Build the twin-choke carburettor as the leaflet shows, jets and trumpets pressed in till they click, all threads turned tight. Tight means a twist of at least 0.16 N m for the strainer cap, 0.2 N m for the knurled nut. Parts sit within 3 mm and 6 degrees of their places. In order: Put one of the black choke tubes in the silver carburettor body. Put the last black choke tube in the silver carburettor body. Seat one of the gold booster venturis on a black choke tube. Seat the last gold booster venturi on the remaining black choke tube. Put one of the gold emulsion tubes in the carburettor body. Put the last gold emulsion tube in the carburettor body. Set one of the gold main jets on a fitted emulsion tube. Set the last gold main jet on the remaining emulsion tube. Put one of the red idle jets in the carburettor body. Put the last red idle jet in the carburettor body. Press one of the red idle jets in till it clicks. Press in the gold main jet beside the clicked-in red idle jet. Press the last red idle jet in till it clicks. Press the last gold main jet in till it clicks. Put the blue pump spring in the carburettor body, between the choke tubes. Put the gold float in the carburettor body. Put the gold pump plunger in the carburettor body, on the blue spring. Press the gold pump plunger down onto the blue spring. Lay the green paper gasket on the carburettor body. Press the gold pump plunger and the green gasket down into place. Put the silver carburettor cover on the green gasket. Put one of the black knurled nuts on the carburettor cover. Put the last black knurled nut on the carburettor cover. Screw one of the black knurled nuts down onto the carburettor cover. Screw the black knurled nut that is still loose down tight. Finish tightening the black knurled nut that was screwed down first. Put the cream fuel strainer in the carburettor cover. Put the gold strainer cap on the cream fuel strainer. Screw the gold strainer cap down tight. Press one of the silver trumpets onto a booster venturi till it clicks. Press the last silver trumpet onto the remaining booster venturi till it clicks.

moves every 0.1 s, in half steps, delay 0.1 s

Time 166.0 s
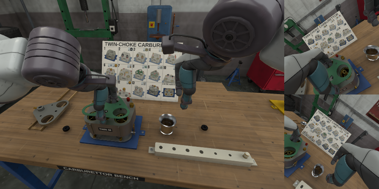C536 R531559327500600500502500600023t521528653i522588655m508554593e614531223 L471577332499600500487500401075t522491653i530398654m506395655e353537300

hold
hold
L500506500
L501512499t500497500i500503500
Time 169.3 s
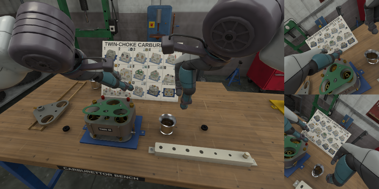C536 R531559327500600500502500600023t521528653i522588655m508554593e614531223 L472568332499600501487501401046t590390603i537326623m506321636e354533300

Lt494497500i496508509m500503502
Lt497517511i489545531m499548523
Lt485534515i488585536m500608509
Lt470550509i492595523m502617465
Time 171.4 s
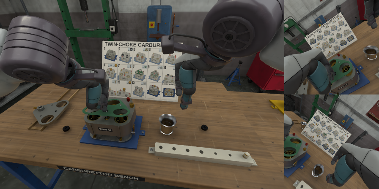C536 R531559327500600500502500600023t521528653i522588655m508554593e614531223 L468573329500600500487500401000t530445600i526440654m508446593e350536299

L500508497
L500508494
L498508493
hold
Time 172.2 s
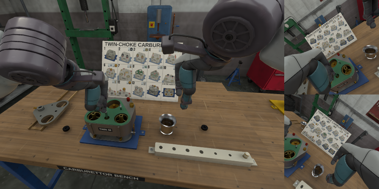C536 R531559327500600500502500600023t521528653i522588655m508554593e614531223 L468573327500600500487500401000t530446600i526440654m508446593e350536299

hold
L499512499
L499516499
L499520499
L499522499
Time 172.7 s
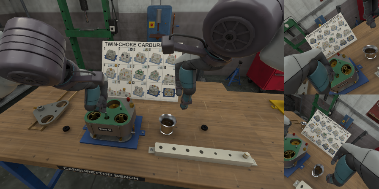C536 R531559327500600500502500600023t521528653i522588655m508554593e614531223 L468573327500600500487500401000t530446600i526441653m508446593e349536298

L499522499
hold
Li500499500
hold
Li500498501
L499516499i499497501
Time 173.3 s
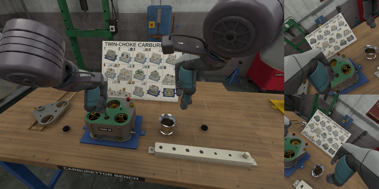C536 R531559327500600501502499600023t521528653i522588655m508554593e614531223 L468573327501600500487501401000t530447600i526442653m508446593e349537298

L500512497
L501506496
L501498496
L500480497499496501500e509482502
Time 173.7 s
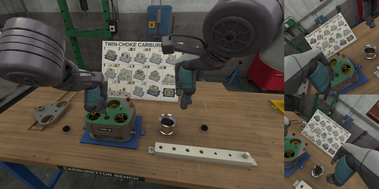C536 R531559327500600500502500600023t521528653i522588655m508554593e614531223 L468573327500600500487500401000t530446600i526440654m508446593e349537299

L497466500499490501500e509470502
L482468508500482500500i500501500
L460484518500474500500
L425498533501460501500e471494485
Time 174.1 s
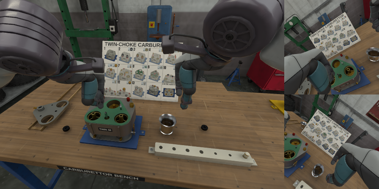C536 R532559327500600500502500600023t521528653i522588655m508554593e614531223 L466568327500600499496499400000t530446600i526440654m508446593e350533299

L399508547501448501500e455470473
L388518550501442501500e451450467
L387524549501440501500i500501500e455440463
L388532550500440503500e463446467
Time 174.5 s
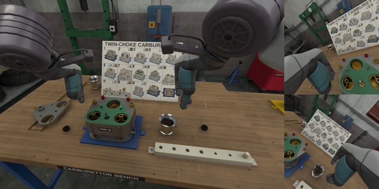C536 R531559327500600500502500600023t521528653i522588655m508554593e614531223 L445570337500600500534500406000t530445600i526440654m508446593e342527293

L388542550500440503500i500501500e474464475
L390544552503438503500e479468479
L388548550503438503500e481482483
L388546550500440503500e488482487
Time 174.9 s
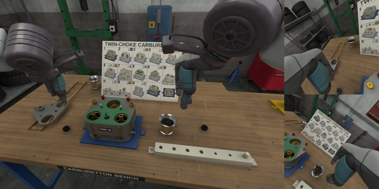C536 R531559327500600500502500600023t521528653i522588655m508554593e614530223 L421578348499600501571501430000t530446600i526441653m508446593e335519287

L388546550500440503500e491494492
L391544550503440503500e496498496
L401548545503444503500e504494501
L428544532500454503500e512498508
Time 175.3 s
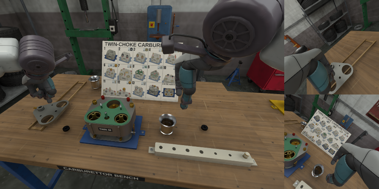C536 R531559327500600500502500600023t521528653i522588655m508554593e614531223 L398588358498600501594502467000t530445600i526441653m508446593e332517285

L459534519500468503500
L484522509501484501500
hold
L500500500
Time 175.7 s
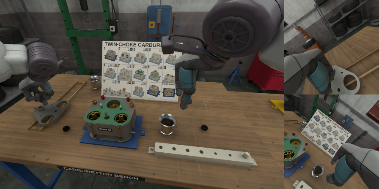C536 R531559327500600500502500600023t521528653i522588655m508554593e614531223 L390594362498600500599502486000t530445600i526441653m508446593e333518286

hold
Li500499500
Lt498500511i498484504m500498505
Lt495515538i497450503m498484527
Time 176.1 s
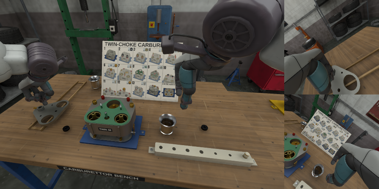C536 R531559327500600500502500600023t521528653i522588655m508554593e614531223 L390594362497600501599503486000t530445600i526440653m508446593e333518286

Lt494548550i501421490m497443546
Lt494583531i505418475m497412536
Lt495584498i506449477m499417513
Lt497556481i504476484
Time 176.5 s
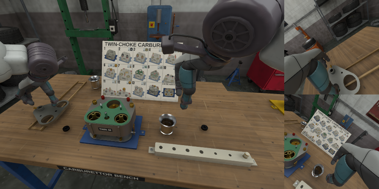C536 R531559327500600500502500600023t521528653i522588655m508554593e614531223 L390594362497600501599503486117t523504651i527355642m505379642e333518286

Lt497524484i502491492m501475491
Lt500511491
Lt501503496
L500502500t501497503i500501502m500500501
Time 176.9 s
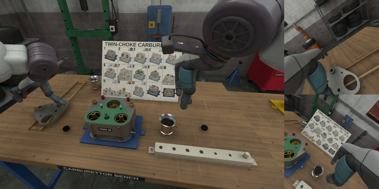C536 R531559327500600500502500600023t521528653i522588655m508554593e614531223 L390594362497600501599503486119t521543632i530340631m506341632e333518286

L499512499499498501500t500490508i500505505m500505505
L499526499t500486510i500509508m500508508
L500536497500498503500t500486510i500511509m500510509
L500536500500498503500t500490506i500511509m500511509
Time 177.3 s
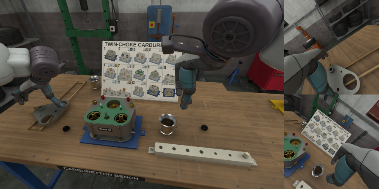C536 R531559327500600500502500600023t521528653i522588655m508554593e614531223 L390598362496600500599504487119t521533640i530346637m506346638e334520287

L500532500i500511509m500512509
L500530500t500500501i500505504m500505504
L500522500t500506497i500505504m500505504
L500512500t500505497i500506504m500505504e500500500
